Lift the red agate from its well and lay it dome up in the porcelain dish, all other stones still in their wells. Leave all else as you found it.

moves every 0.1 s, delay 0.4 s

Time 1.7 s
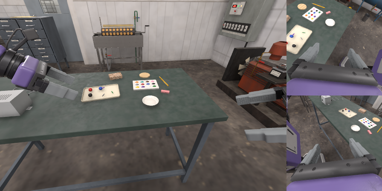C535 R560554305422551536531482593094e634582232 L444553336565567536549501413094e372557253

hold
B505500502
B517500506
B533500513
B547501519
B556501523
B559501523
L499500499 B555501520
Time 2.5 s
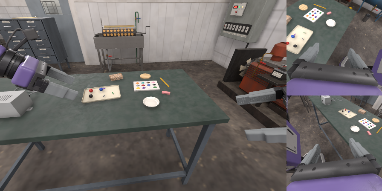C535 R560554305422551536531482593094e634582231 L444552337565567537549501413094e372557254

B546501518
L500499498 B532501513
B516500506
hold
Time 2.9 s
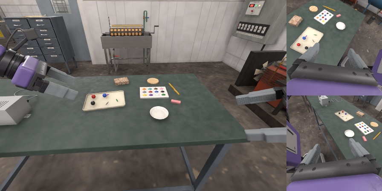C535 R560554305422552536531483593094e634582231 L444553336565567536549500413094e372557253

hold
hold
hold
hold
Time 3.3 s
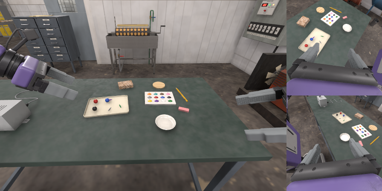C535 R560554305422552536531483593094e635582231 L444553336565567536549500413094e372557253

hold
hold
R497504512499502500460 L508504508500499500460
R492509528499504501460 L517510519501497499460
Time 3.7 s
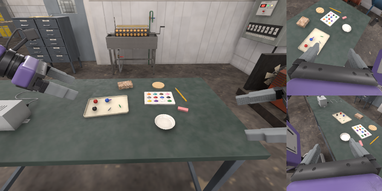C535 R560554305422552536531483593094e634582232 L444553336565567536549500413094e372557253

R487516547498507501460 L528517532501495498460
R483521560497510502460 L537522541502493498460
R481523569497511502460 L542525546502492497460
R480525572497512502500 L545527549503492497500
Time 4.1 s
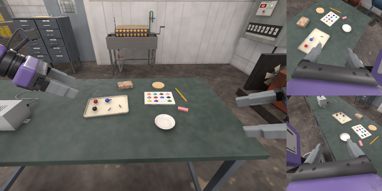C535 R559555308423552537533483593054e634581233 L446554338564567537550501413054e372556255

R480526574497512502500e490465537 L546527549503492497500
R479527575497513502500 L546528550503492497500
R479528575497513502500 L546528550503492497500
R479528574497513502500 L546529550503491496500
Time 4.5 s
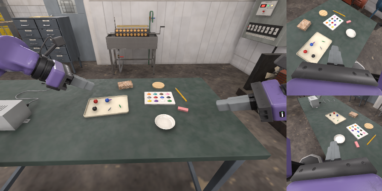C535 R554561326425552542542487590000e633571240 L458561351563565543556501417000e377551262

R479528574497513502500 L545529549503491496500
R479529573498513502500 L545530549503491496500
R479529573498513502500 L545530549503492497500
R480531573498513502500 L545531549503492497500
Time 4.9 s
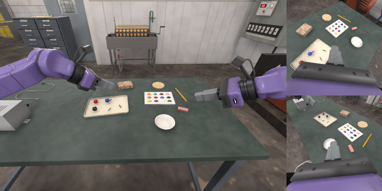C535 R547569349430552549553491584000e629561253 L471569366561562549562501422000e386547274

R480531573497513502500 L545532548503492497500
R481533571497513502500 L544532547503491497500
R481532566497512502500 L541532544503492497500
R483530559498511501500 L536529539503492497500
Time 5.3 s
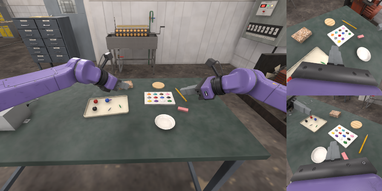C535 R541578371436553556563495577000e620555268 L485578381558559555569500427000e398546286

R487525548499509501500 L529524531503494498500
R490518535499507501500 L521518523
R494511521 L513511514502497499500
R497505511
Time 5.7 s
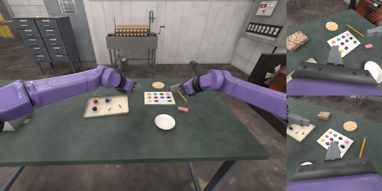C535 R536587389441554560571499570000e610555280 L496587393556557561574500432000e410548294

hold
hold
hold
hold
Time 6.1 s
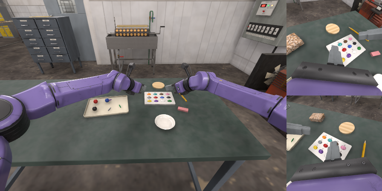C535 R533593400445555563576500565000e600558289 L503593400554555564577500436000e421551300

R493504500 L507504501
R486509501 L516508501
R477517501 L526516502
R473522502 L531522503
R476524502500501500500 L528525503500501500500
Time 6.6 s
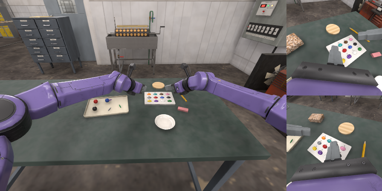C535 R533593400445554564576500565000e600558290 L503593400553554565577500436000e421551300

R482523501 L520524502
R489519500 L512519501e513505503
R494514500 L505514500e508502501
R498510500e497501501 L503510500e505500500
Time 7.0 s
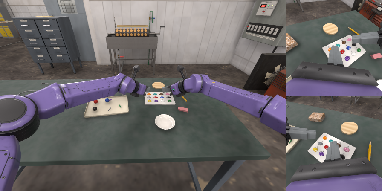C535 R527598401445554564576500565000e596559293 L510597401553554565577500436000e428554303

R500507500 L501507499e502501500
R500504500
hold
hold
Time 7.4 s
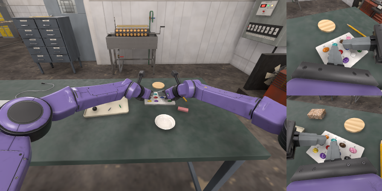C535 R523603401446554564577500564000e594560294 L514603401554554564577500436000e431555303

hold
L500502501
hold
hold
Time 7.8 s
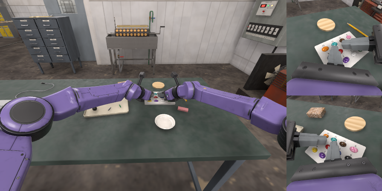C535 R523604401446554564577500564000e594560294 L514604401554554564577500436000e432555304

R499501500 L501501500
R497500501 L503500500
R496500501 L504500500
R495499501 L505500501
R496498500 L504498500
R498496500 L503497500
R498495501 L502495501
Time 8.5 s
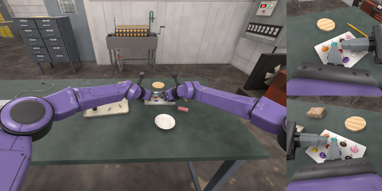C535 R523604401446554564577500564000e594559294 L515604401554554564577500436000e432555304

R498495502 L502495502
R498497504 L502496504
R498499505 L502499506
R498501505
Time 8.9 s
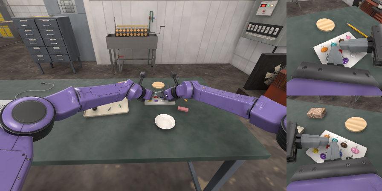C535 R522603401446555564577500564000e593559294 L515604401554555564577500436000e433555304

R498502503 L501502503
R500501501 L499501501
R503500500 L496499500
R505494500 L494493500
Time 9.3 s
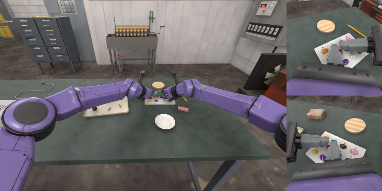C535 R522603403446555564577500564000e592559295 L515603403553555564577500436000e433556304

R507489500500501500536 L490487499
R504487500498507499500 L484478493
R500488500495513498500 L476471486500500500540
R496491500493519497500 L468465479500500500540
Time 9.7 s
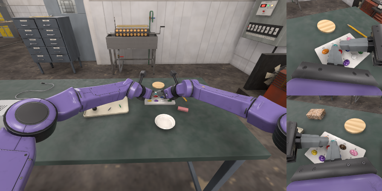C535 R522603403446555564577500564000e592560295 L515603403554555564577500436000e433557304

R495493500492522497500 L462462475500500500540
R495494500492524496500 L459461472500500500540
R495495500492524496500 L458462471500500500540
R495496500492525496500e446469494 L457463469499500500516
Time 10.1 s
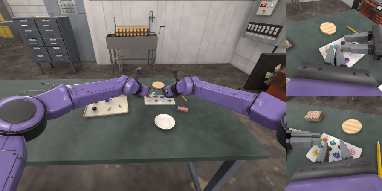C535 R523600403453558567583502556036e589553294 L509596400554554564577500436039e425552301

R494498499492525497500e446477495 L456465469
R494500499492525497500 L458468470
R493502498492524497500 L462472473
R494502498493521497500 L469478478
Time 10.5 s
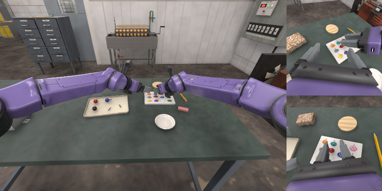C535 R522599403472565570594503535036e575542293 L496584392554554565577501436094e412544293

R495503498494517497500 L477484483
R496502498496512498500 L486491489
hold
hold
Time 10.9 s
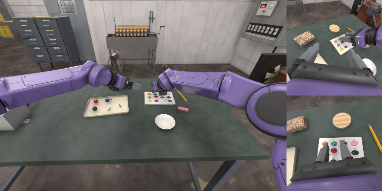C535 R520599403489571570599502513036e564538292 L485576384554554565577500436094e403542286

hold
L500499500
R500500500
hold
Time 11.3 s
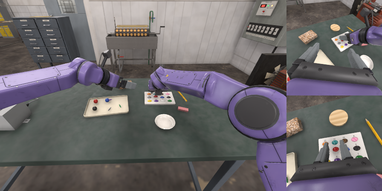C535 R519599402500574567600500500036e555539292 L481573381554555564577500436094e397542281

hold
R500506500500499500496
R500511499
R500514499
R500513499
R500510499
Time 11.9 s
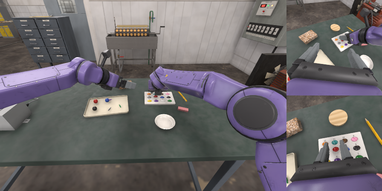C535 R519599402500574567600500500035e555539292 L481573381554555564577500436094e397542281

R500508499
hold
R500503500
hold
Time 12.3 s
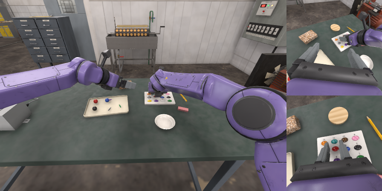C535 R519603402499574567600500501032e555540293 L481573381554555564577500436094e397542281

hold
R500501500500500500497
hold
R500501500500500500497
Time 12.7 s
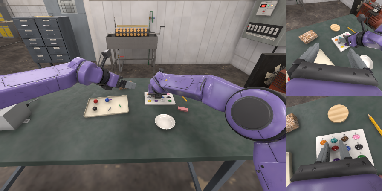C535 R519605402499574567600500501032e555540293 L481573381554555564577500436094e397542281

hold
R500501500500500500497
hold
R500501500500500500497
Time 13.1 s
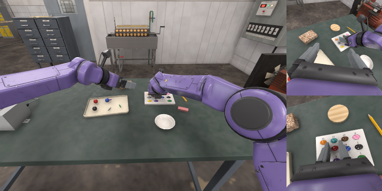C535 R519605402500574567600500501026e555540293 L481573381554555564577500436094e397542281

hold
R500500500
R500498500
R500495500
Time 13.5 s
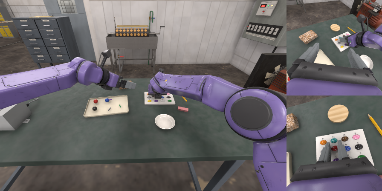C535 R519605402500574567600500501024e555540293 L481573381554555564577500436094e397542281

R500490500
R500485500
R500481500
R500478500
R500482500
hold
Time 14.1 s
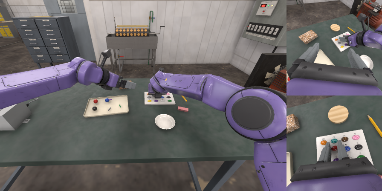C535 R519603402500574567600500501024e555540292 L481573381554555564577500436094e397542281

hold
hold
hold
R501494488500498500500
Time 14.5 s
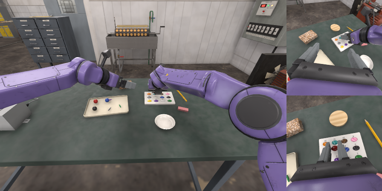C535 R519597402500574567600500501024e556539292 L481573381554555564577500436094e397542281

R503489475499496500500
R505484457499494500500e520462469
R507484442498492500500e525456460
R508488431498491500500
R509493426497491500500
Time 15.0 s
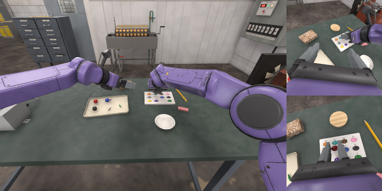C535 R519597401499574567600500501024e557536290 L481573381554555564577500436094e397542281

R508500424497491499500
R508506425496491499500
R507513430497491499500e523478456
R507518437497491500500e518483463
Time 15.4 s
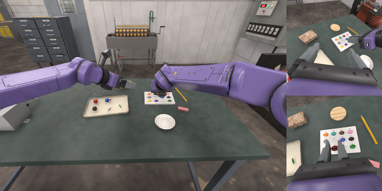C535 R521592384494575566600500509024e565523277 L481573381554555564577500436094e397542281

R505520452497493500500e511489473
R504520466497495500500
R502515481498497500500
hold
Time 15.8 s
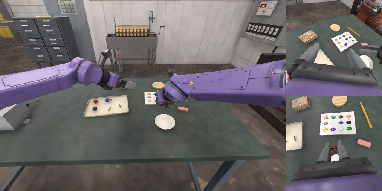C535 R523593363488576564598500518024e572515263 L481573381554555564577500436094e397542281

R501504496
hold
hold
hold
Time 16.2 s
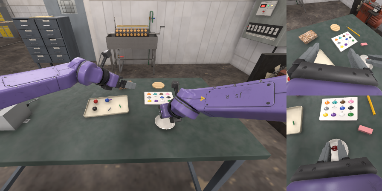C535 R524599352485577561597500524024e573513259 L481573381554555564577500436094e397542281

R500505499
R500510497
R500514497
R499515498
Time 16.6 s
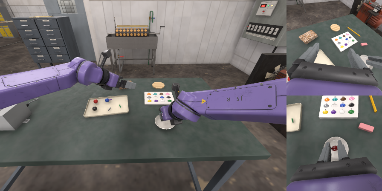C535 R524599352485578561597500524024e573513259 L481573381554555564577500436094e397542281

R499513499
R500511499
R500508500
R500506500
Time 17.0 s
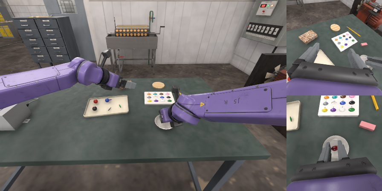C535 R524603351485578561597500524024e571513259 L481573381554555564577500436094e397542281

R500503500
hold
hold
hold
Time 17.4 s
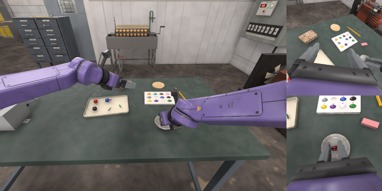C535 R524606351485578561597500524024e568513260 L481573381554555564577500436094e397542281

R500500500500500500509
hold
R500499500
hold
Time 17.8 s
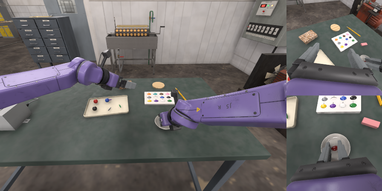C535 R524606351485578561597500524024e568513260 L481573381554555564577500436094e397542281

hold
R500499500
R500498500
R500495500
R500490499
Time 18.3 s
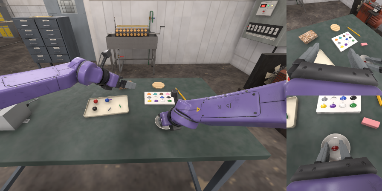C535 R524606351485578561597500524033e568513260 L481573381554555564577500436094e397542281

R500483499
R501473496500500500537
R502462493
R503453488e538502482
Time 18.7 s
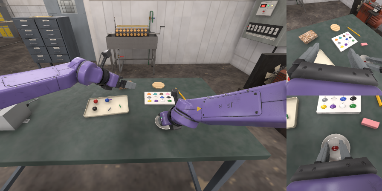C535 R524605351485578561597500524033e569513260 L481573381554555564577500436094e397542281

R504449484e543505482
R504451484e543508485
R504459485e537510490
R503471489e527509495
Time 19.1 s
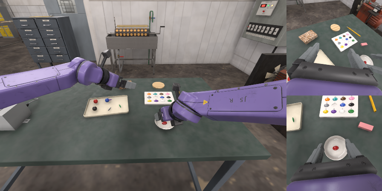C535 R524595349485578561597500524070e577513256 L481573381554555564577500436094e397542281

R502483494
hold
hold
hold
